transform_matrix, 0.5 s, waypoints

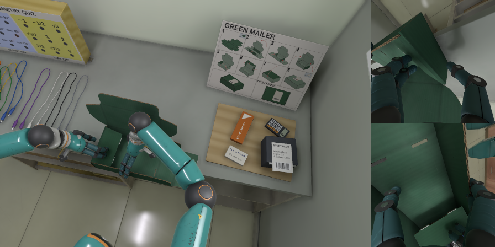R 470 -1 881, -29 11 -95, -89 32 31, 126, tips 0 -75 145, 12 73 146, -12 74 147. L 490 157 910, 30 -40 -86, 51 83 -21, 65, tips 0 36 147, 12 -50 148, -12 -41 148. Base. Camera 229 -230 1855, 41 7 -91, 23 -97 3
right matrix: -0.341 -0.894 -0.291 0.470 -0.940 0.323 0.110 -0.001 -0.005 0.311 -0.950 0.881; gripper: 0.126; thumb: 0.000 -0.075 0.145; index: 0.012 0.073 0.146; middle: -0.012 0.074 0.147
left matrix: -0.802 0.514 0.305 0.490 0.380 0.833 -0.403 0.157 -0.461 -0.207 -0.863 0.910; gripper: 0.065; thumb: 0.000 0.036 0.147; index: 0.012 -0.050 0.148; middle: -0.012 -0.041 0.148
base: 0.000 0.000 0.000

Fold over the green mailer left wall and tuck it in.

right matrix: -0.351 -0.879 -0.321 0.470 -0.936 0.332 0.117 -0.002 0.004 0.342 -0.940 0.872; gripper: 0.116; thumb: 0.000 -0.073 0.146; middle: -0.012 0.069 0.149
left matrix: -0.945 0.235 0.226 0.488 0.207 0.968 -0.141 0.153 -0.252 -0.087 -0.964 0.909; gripper: 0.054; thumb: 0.000 0.036 0.145; index: 0.012 -0.035 0.146; middle: -0.012 -0.036 0.146
